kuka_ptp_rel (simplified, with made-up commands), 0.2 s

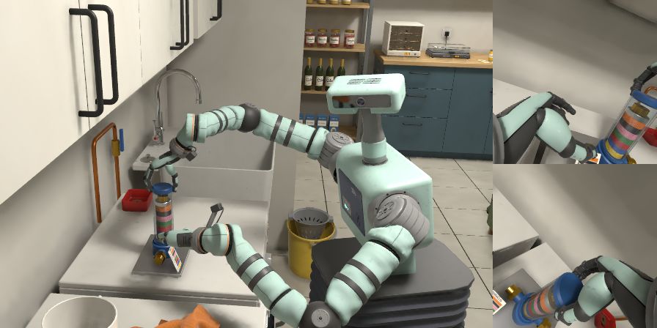R joints 110 50 -76 83 102 -100 101, 635 -124 222, -1 0 -100, 98 -22 -1, 52, tips 12 6 104, 20 70 105, 5 70 105. L joints 54 36 -29 102 58 -53 102, 613 20 149, 14 -90 -40, -99 -15 0, 41, tips 13 -3 104, 12 -76 105, 5 -37 62. Torso joints 195. Base. Camera 642 1286 832, -16 -92 -36, -99 16 2

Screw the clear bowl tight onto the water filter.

R: PTP_REL {A1 6.09, A2 -6.71, A3 -8.81, A4 -7.92, A5 10.14, A6 -12.66, A7 26.10}
R: GRIP(37.4)
L: PTP_REL {A1 0.02, A2 0.00, A3 -0.01, A4 -0.06, A5 0.03, A6 0.03, A7 -0.04}
L: GRIP(40.2)
